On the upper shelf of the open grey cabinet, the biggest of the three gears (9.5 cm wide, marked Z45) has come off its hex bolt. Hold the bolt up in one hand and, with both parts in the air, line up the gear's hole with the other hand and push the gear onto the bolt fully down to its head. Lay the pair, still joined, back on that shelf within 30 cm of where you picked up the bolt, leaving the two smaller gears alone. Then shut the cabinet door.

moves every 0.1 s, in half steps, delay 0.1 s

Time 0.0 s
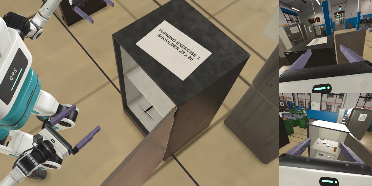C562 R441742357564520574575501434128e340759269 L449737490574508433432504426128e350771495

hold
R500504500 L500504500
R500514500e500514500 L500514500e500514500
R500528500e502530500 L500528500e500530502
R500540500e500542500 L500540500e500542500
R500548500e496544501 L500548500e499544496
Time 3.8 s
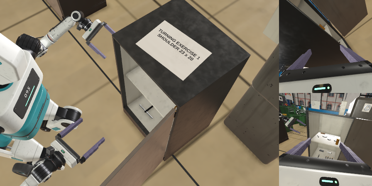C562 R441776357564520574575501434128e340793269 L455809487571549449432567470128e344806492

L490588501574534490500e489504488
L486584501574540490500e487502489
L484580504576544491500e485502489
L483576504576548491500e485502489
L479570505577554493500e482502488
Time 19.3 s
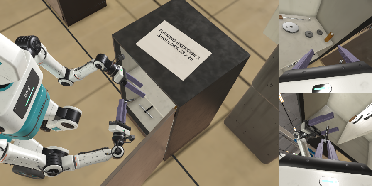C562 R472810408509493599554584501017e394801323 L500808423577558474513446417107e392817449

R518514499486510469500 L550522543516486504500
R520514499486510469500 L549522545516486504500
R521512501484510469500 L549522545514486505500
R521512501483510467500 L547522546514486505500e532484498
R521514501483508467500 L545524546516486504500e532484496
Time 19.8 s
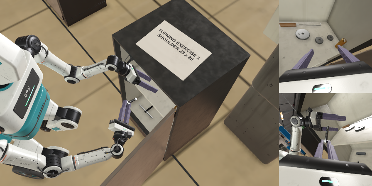C562 R478814408518503598576563484017e394801322 L514814435576564492526459413107e401813451

R521512501484508469500 L545524546516486506500e533480500
R523510500484510469500 L545522548516488506500e534476504
R522512498484510469500 L545522546516488506500
R520512499484510469500 L543522549516488506500
R521512501484510469500 L543520549514488507500
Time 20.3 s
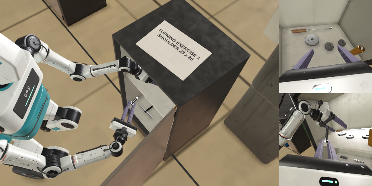C562 R483817408529512595589534469017e393802321 L526821448572569512539474412107e411806452

R523510500484510469500 L541520549514488507500
R524510498484510469500 L541522549516488506500
R522510498484510469500 L540522552516488506500
R522510498484510469500 L539522550514490507500
R522508498484510469500 L537522546512490507500
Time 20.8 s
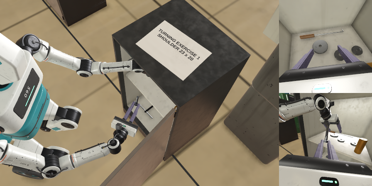C562 R489820408540516590591504459017e392803322 L537826461565571528549488414107e420798452

R522508498482510469500 L531520542512490505500
R521508501482510469500 L525518535511492503500
R518506499485510473500 L519516528507496504500
R516504500488508478500 L513512519505498503500
R510502499492504485500 L507506511502498501500
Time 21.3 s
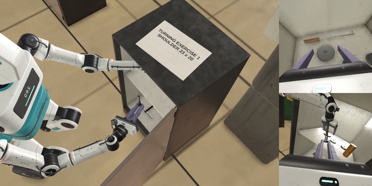C562 R495822408553516583584473452017e390805324 L544831471559571538555499417107e429787451

R506502499496502491500 L503504505
hold
hold
hold
L500516500
L498532500
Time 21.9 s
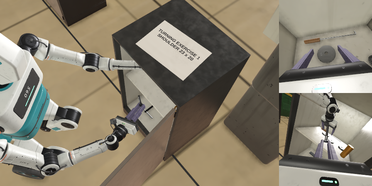C562 R496822408555516582581467452017e389805325 L545832472559571539556500417107e430784451

L498534499502500500500
L500530498
L500518500
L500504500
hold
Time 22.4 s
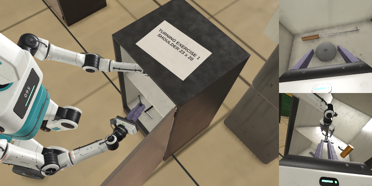C562 R496822408555516582581467452017e389805325 L544840472559570540556500417107e430785450

L500500500
L500500500500500500460
L500500500500500500460
L500500500500500500460
hold
L500500500500500500460
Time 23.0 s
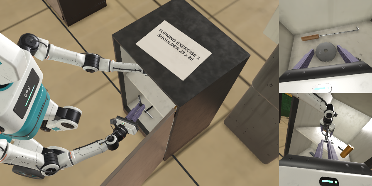C562 R496822408555516582581467452017e389805325 L544840472559570540556500417091e430784450

L500500500500500500490
L500496500500500500490
L500484502500500500490
L500468502
L504454501500500498500
L504456499
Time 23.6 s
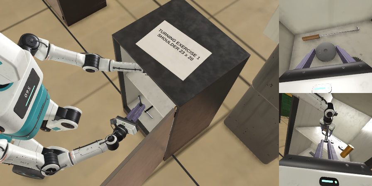C562 R496822408555516582581467452017e389805325 L544836472558571540556500417091e430785451

L500470498
L500484498
hold
hold
hold
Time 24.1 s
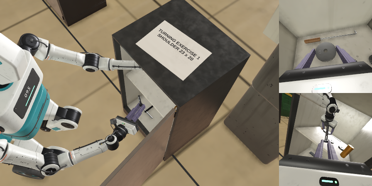C562 R496822408555516582581467452017e389805325 L544832472558571539556500417091e430785452

hold
L502492500
hold
hold
hold
L489486482499502496500
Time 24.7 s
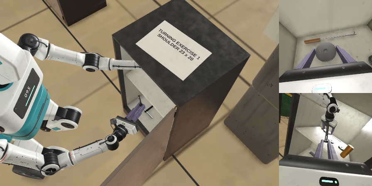C562 R496822408555516582581467452017e389805325 L545832472558571539556500417091e430784451

L477476465498504492500e467550494
L460466448495506489500e450568492
L448460441494508485500
L440456433494510483500
L435454432492512484500
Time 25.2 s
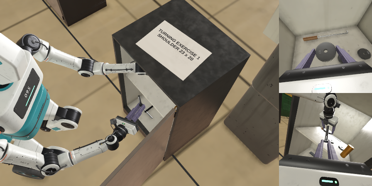C562 R496822408555516582581467452017e389805325 L535825460567567533551491414091e417801451

L434454434492512485500
L432456435492510485500
L429458433492510485500e443538486
L428456436492512485500e445534485
L431450439491512488500e452528489
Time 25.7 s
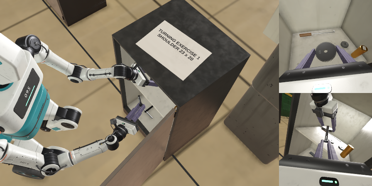C562 R496822408555516582581467452017e389805325 L516814442578559520539479411091e401813449

L434444442491514490500e463520491
L438436443490514492500
L442434441486516495500
L446448433485518500500
L451470428486518501500
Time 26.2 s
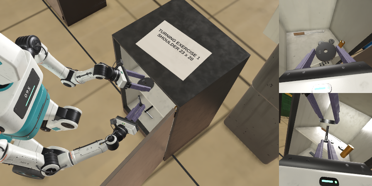C562 R496822408555516582581467452017e389806325 L499799426583556503525467409091e395816446

L464494439490514502500e485504475
L479508458494508501500
L492510475496504501500
L499504490
hold
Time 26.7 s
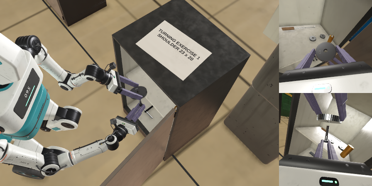C562 R496822408555516582581467452017e389805325 L493799415581558492518462410091e393817442

hold
L498496499
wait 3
L498496500
hold
L498496500
hold
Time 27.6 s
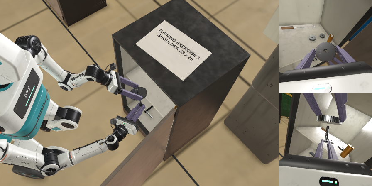C562 R496822408555516582581467452017e389806325 L493800414581558492518462410091e392817442

hold
R499498502 L498498500
R499494502 L500502500498500499500
R499490502 L500506500
R499490502 L500506500498502500500
R497490505 L500504498
R497490505 L501504498500500498500
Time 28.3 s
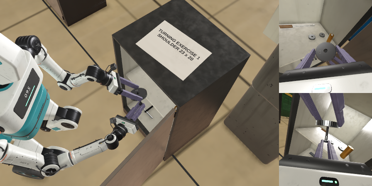C562 R496820409555516582581467452017e389805324 L493802414581558490518460410091e391817443

R499488502 L501504496
R499488502 L501504496
R497490503 L501504496
R497490505 L499506496
R497490505 L499504496
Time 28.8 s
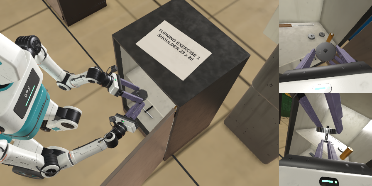C562 R495818409555516582581467452017e390805323 L493805413581558491518460410091e390818443

R497490505 L501504496
R499490502 L501504496
R499490502 L500504498
R497490503 L501502498
R497490503e497504503 L503502497
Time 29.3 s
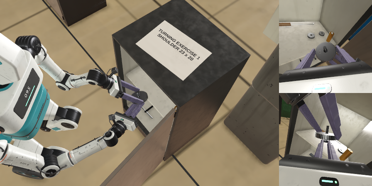C562 R495816411555516582581467452017e390805323 L494807412581558491518460410091e389818443

L501500498
R497496503 L501498498
R497494503 L501500498
R497492503 L500502498500500500500
R497486505501500498500 L500502498
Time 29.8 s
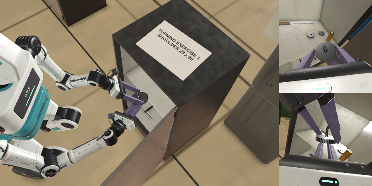C562 R494815411555516582581467452017e390805323 L494808412581558491518460410091e389818443

R498482507 L497504497
R499478511503498497500 L497510497500500502500
R499474511 L497514495501502504500
R499470513505498495500 L496516493
R501464514 L494520491e492502492
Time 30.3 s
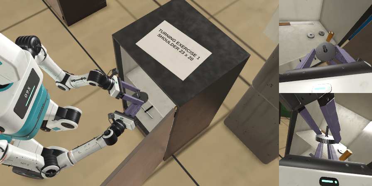C562 R494814411555516582581466452017e390805323 L494808412581557491518460410091e389818443

L492522492500502506500e492500492
R501464514
R501464514507498494500
hold
hold
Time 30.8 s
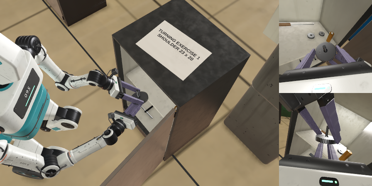C562 R494814411555517582581466453017e390805323 L494808412582557491518461410091e388818442

R501474510505500497500 L494516493499502504500
R500482508501500498500 L495508497500502502500
R499488504 L498502499500500500500
R500496502502500500500 L500500498
R500502500500500500500 L500496500500500498500
R501504498 L500492500
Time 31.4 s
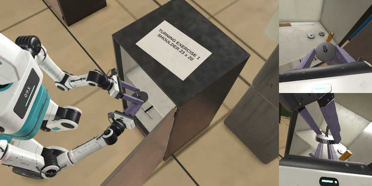C562 R494814412555517582581466453017e390805322 L494808412582557492518461410091e388818443

R499506496
hold
R500506498499502502500
R500504498 L500490502
hold
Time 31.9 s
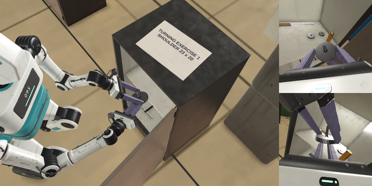C562 R494814411555517582581466452017e390805322 L494808412582557491518461410091e388818443

hold
R500506498500500500523
hold
L498492500
hold
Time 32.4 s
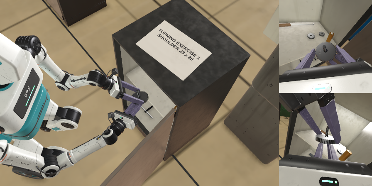C562 R495814412556516581580465452017e390805322 L494807412582557491518461410091e388818443

hold
hold
R500502498 L499498502
R499506496 L506498515502498501500
R500512494 L514504531510496506500
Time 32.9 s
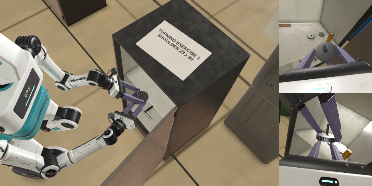C562 R494815411556517581581466452040e390805322 L495807414582557492518461410091e389818443

R502518491 L528522546517494508500
R501520487 L539542558521494509500e527490516
R495514479 L545554565524492513500
R486506469 L546554567524492513500
R479500464 L544552569521492511500
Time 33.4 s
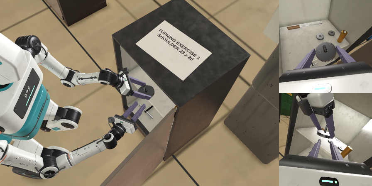C562 R493819406556517581581466452040e387807320 L506819429575566509528482406091e397815448

R474498461 L540552568521494509500
R474496461 L531546556518496508500
R476494463 L523536544514496507500e514492507
R477494467 L515524527509498504500
R480496468 L507518511
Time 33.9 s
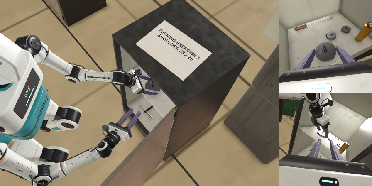C562 R487819396556517581581466452040e380809310 L514832443568570522533499405091e402812452

R483498473 L501514504
R486496479 L499516502502498500500
R490496484 L500514502
R493500487 L500512500
L498506500
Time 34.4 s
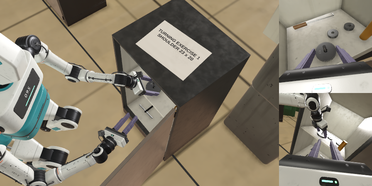C562 R484818390556517581581466452040e377810306 L515837444568569524533500406091e401813453

hold
R500498500
hold
R500498500500500500460 L500502500500500502515
hold
L500502500500500500500
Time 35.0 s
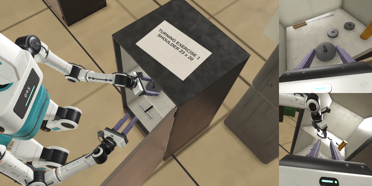C562 R483818390556517581581466452040e376810306 L515838444568570524533500406092e401813453

hold
hold
hold
R500498498 L498498500
R501482487498500500500 L493486498
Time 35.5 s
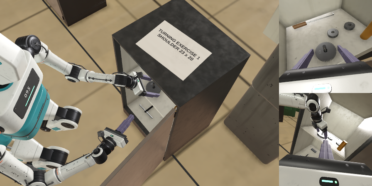C562 R483818390556517581581466452000e376810306 L515838444568569524533500406106e401813453

R501462473495500503500 L486472495
R501440456493502506500 L464470488498500500500
R501426446491504506500e511466446 L440478482496498499500e462520495
R499416440491504506500 L425490480496498499500e445526493
R499412438491504506500 L417502482496498501500e437526497
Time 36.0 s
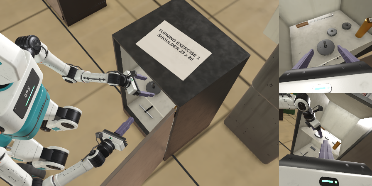C562 R483804379557524579581466452000e379804296 L505832441568569522534497406106e397815453

R497412441489504507500 L414510487496498501500e433524503
R495412441489506507500 L415516489496498501500e427520506
R494412442489506507500 L416522494496498501500e424516511
R494414442487508507500 L415528499496498501500e421514514
R495414441487508507500 L417534507497498503500e418508519
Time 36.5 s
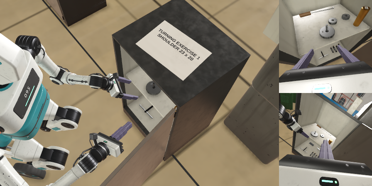C562 R482777361559537572580466451000e384787280 L479836438568571521535494407106e373822455

R495412441487508507500 L422536511e417502521
R497412441489508507500 L427540521498498500500
R497414439489508507500 L429542530
R498416435487508507500 L439540542500498502500
R501418432485508508500 L446538555
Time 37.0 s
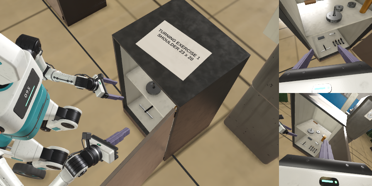C562 R481756346562547563579466449000e388773274 L461846443567571520536492407106e354821462

R506426424485508508500 L455536565502498501500
R508436416485510508500 L458534570e441468546
R513454406485512508500 L460534572504498501500e445466543
R520470400484510510500 L461532574505498503500e451462543
R527496396482510511500 L461530574505498503500e455460540
